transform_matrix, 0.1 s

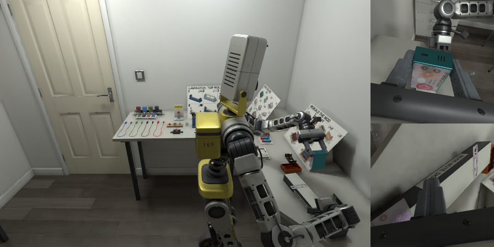R 394 -189 61, -6 71 -70, -13 69 71, 0. L 431 -55 277, 4 -91 -42, -100 0 -9, 54. Base. Camera -112 -899 868, -6 89 -45, 100 4 -4
right matrix: -0.990 -0.128 -0.061 0.394 -0.133 0.693 0.708 -0.189 -0.048 0.709 -0.703 0.061; gripper: 0.000
left matrix: -0.081 -0.996 0.037 0.431 -0.422 0.001 -0.906 -0.055 0.903 -0.089 -0.421 0.277; gripper: 0.054
base: 0.000 0.000 0.000

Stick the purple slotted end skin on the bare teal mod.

right matrix: -0.990 -0.128 -0.060 0.396 -0.133 0.693 0.708 -0.188 -0.049 0.709 -0.703 0.064
left matrix: -0.081 -0.996 0.036 0.431 -0.422 0.001 -0.907 -0.055 0.903 -0.089 -0.420 0.277; gripper: 0.044
